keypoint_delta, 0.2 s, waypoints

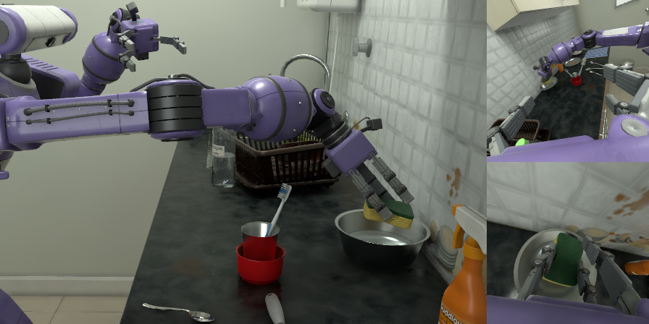R 318 377 1051, 67 73 -14, -2 -17 -99, 46. L -209 121 1380, 51 27 -81, -86 12 -50, 128. Camera 505, 1 28 96, 100 -3 0

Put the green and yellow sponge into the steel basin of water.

R500527500500500496500501504 L500500500
